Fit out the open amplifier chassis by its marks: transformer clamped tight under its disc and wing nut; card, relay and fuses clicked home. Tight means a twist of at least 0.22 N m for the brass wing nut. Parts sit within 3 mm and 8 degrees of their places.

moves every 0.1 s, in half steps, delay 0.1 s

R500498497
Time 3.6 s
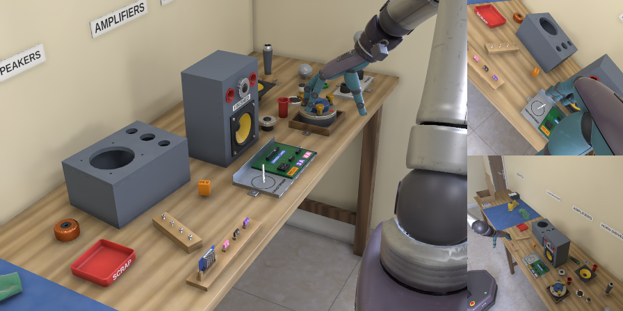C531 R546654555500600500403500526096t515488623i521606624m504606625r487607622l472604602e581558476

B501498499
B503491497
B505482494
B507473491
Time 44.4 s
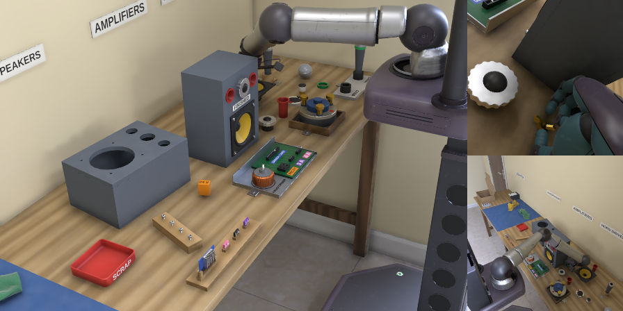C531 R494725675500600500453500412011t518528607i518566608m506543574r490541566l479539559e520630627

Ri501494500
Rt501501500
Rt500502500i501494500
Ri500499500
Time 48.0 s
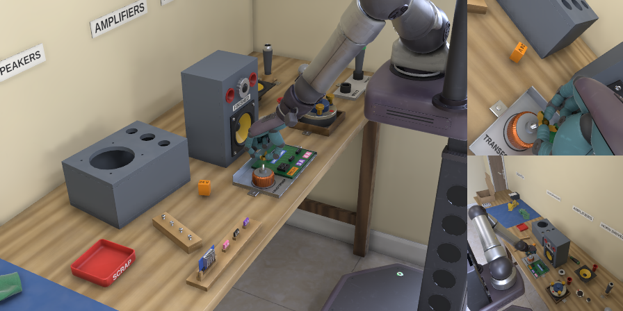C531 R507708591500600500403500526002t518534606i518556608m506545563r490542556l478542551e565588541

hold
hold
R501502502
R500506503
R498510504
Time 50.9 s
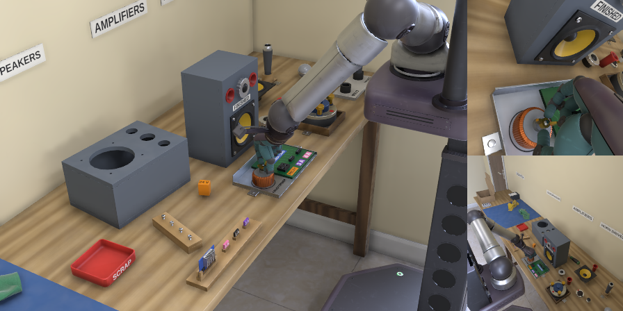C531 R508714591500600500474500596010t515528607i518561607m506544564r490542557l478541551e567595537

R501466502500470500500t501502500i500501501m500500506r500500504
R501466504500462500500m500501504r499500504l500500503
R499466508500458500500m500501503l500500502
R494468512500458500500r500500502l500500502
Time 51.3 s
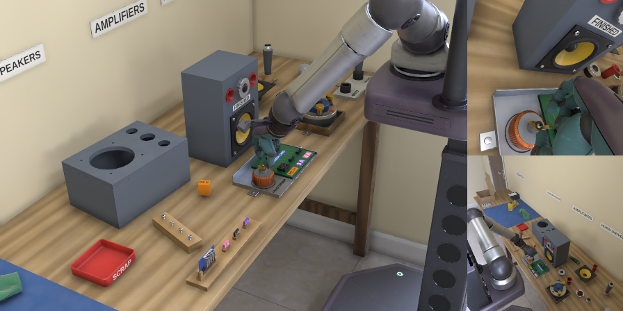C531 R508709591500600500461500592012t517527607i518566608m506543573r490542563l479539557e570590538

R490472514501460502500r500500501
R494480512501472502500r500499501
Rr500499501
R500496503500494500500
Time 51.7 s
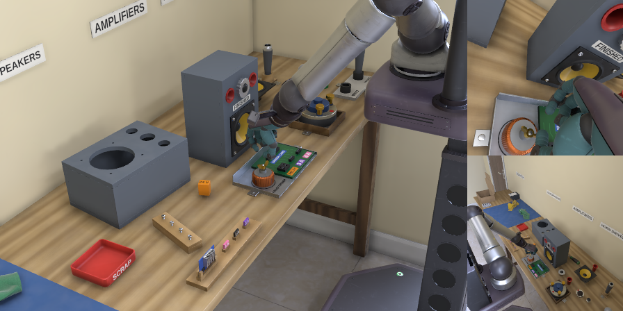C531 R506705593500600500442500581012t517528607i518566608m506543574r490542565l478539559e571585540

Rr500499501
hold
hold
Rt504502501i499503502m500500501l501500501
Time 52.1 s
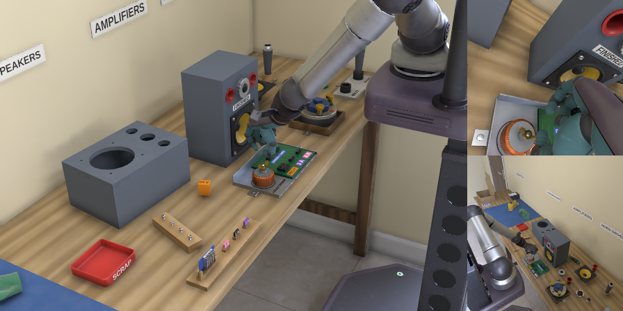C531 R506704593500600500440500580012t517528607i518566608m506543574r490540566l478539559e570584541

Rt525514502i499517509m499499515r500499505
Rt543532495i501551506m497529545r499509535l500500516
Rt544549482i504566491m497581544r494551554l493521540
Rt523556470i507552484m499602515r493595532l482561538
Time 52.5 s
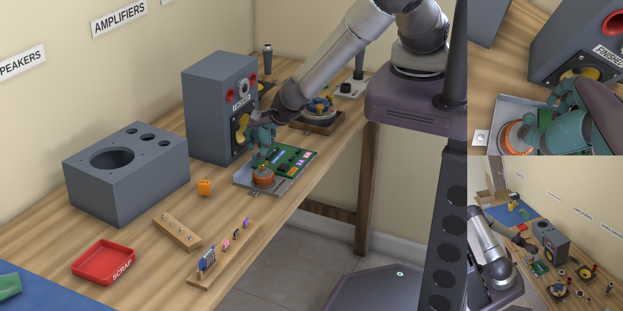C531 R506704593500600500440500580015t551547608i517600618m505553607r489540587l479538569e570584541

Rt497549468i508525486m501578487r494595497l480580510
Rt487530479i506509492r497558477l484559490
Rt490512492i502500500m500508494l495521490
Rt497495505i495479517m499479513r500496503l499503497
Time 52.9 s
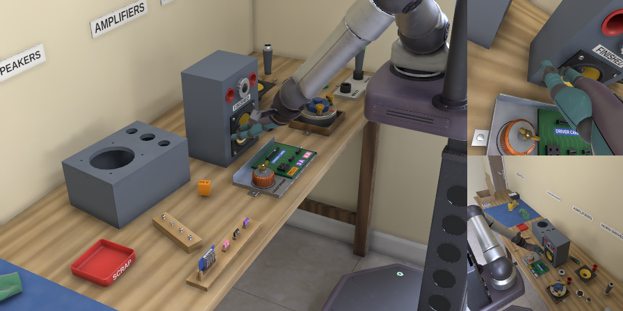C531 R506704593500600500440500580026t559602574i525639601m504647608r482642601l458616592e570584541

Rt496479512i491445528m499431515r502451521l502483510
Rt486464513i493418521m501403482r506409502l512442507
Rt473456503i497430507m503423454r507410463l518428482
Rt472462495m502464454r505446451l515445461
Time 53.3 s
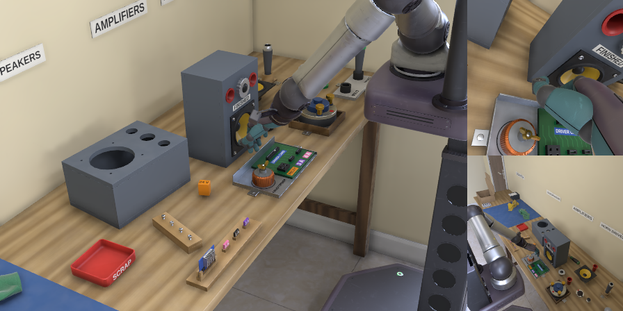C531 R506704593500600500440500580000t543571587i516563628m505551598r488555604l467560599e570584541

Rt480475496i501487497l511479461
Rt490488498i500497499m500499493
Rt495497498i500497499r500500494l501499493
R500502503500492500500t498499499
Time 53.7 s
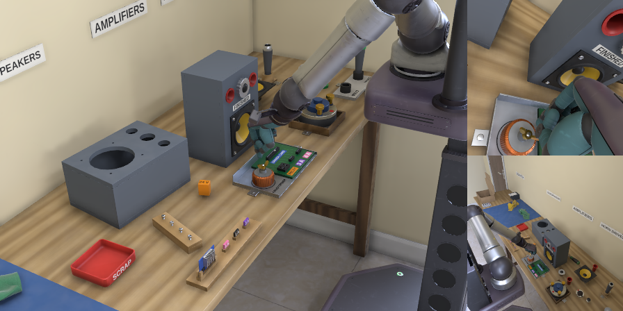C531 R506704593500600500440500580000t524545582i517549625m506544575r490539570l478539560e570584541

R493506505500476500500t499499498r500501496
R492512506500462500500t499499499
R495518506500456500500t499500499
R500522503498452501500t499500499
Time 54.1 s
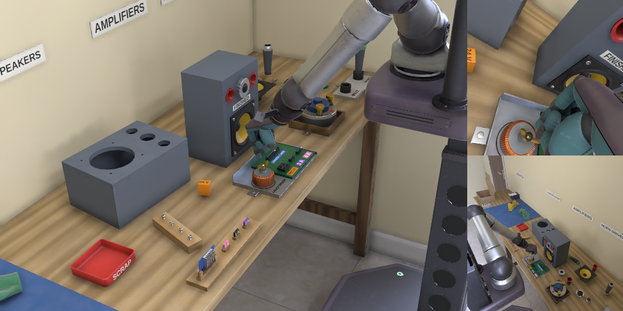C531 R505706594500600500429500571000t523544581i517547624m506544575r490540566l478539560e569584542

R501522502498452501500t499500499i500501500
R506518501498460501500
R512510504500474500500t499500500
R522504504i500502501
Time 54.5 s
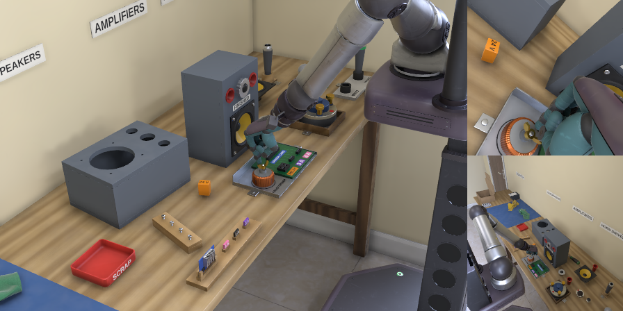C531 R505709594500600500414500551000t522544580i518546624m506544575r490540566l478539560e564587543

R531500503i500502501
R537500493
R537500479
R526500464
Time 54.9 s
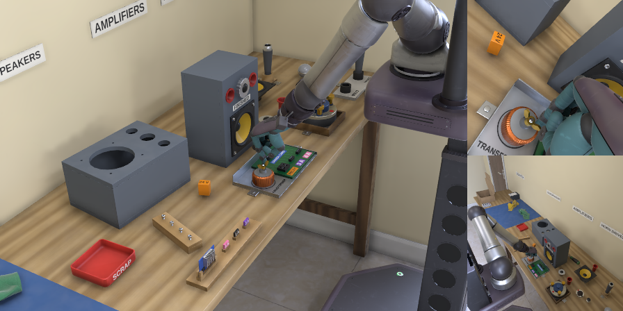C531 R510710594500600500412500548000t521544580i517549625m506544575r490540566l478539560e566588541

R507500454i500497499
R483500455
R459500466i500495498
R450500489
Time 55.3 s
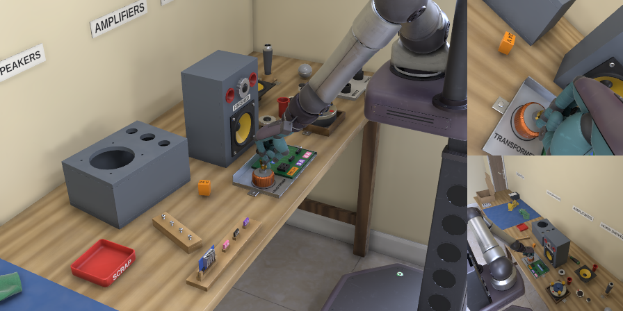C531 R511710588500600501412500548000t521544580i517548625m506544575r490540566l478539560e571588538

R451500517i500499500
R467500540i500501500
R491500553i499502501e462504519
R515500548i499504502e480506507
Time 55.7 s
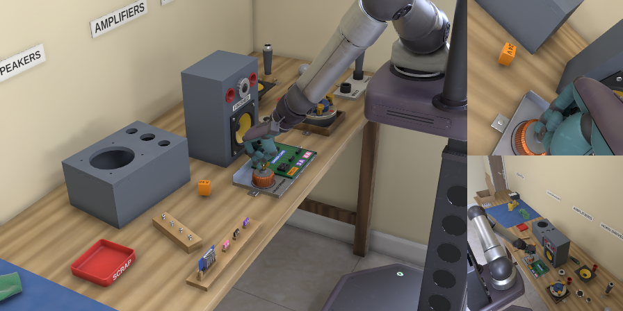C531 R503710589500600500412500548000t521544580i519541621m506544575r490540566l478539560e566587541

R538498537i499506503
R552500518i499506502
R553500492i499505501
R540500470
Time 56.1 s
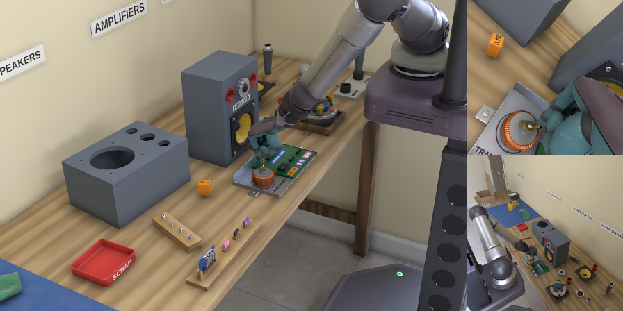C531 R508710594500600500412500548000t521544580i517550625m506544575r490540566l478539560e564588542

R519500455i500499500
R494500453i500496499
R468500459i501494498
R450500471i501494498
